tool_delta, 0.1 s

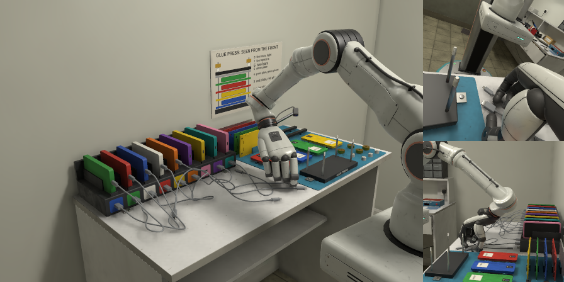R 241 572 1169, 16 98 -6, 13 -9 -99, 12, tips 23 42 155, 25 90 157, 9 62 105, -14 57 93, -31 56 85. Base. Camera 572, -1 34 94, 100 2 0

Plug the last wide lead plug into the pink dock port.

R504501502499501500503t500498501i500500499m500500501r500500500l500500501 B500500500
